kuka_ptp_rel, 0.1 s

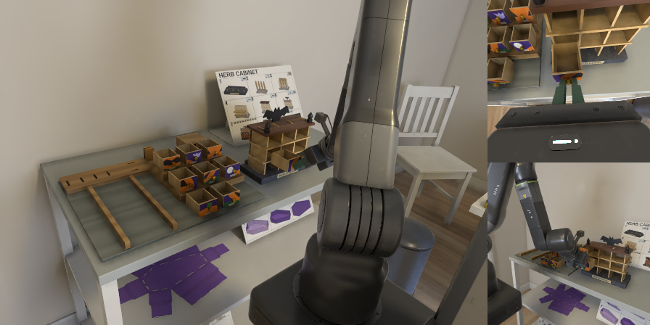R joints 49 37 128 -63 -36 19, 405 -260 100, 71 0 -71, 0 -100 1, 10. Torso joints 469. Base. Camera -162 448 547, 68 -58 -45, -62 -78 7

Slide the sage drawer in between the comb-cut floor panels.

PTP_REL {A1 -0.97, A2 0.46, A3 -0.74, A4 0.76, A5 0.32, A6 0.59}
GRIP(0.0)
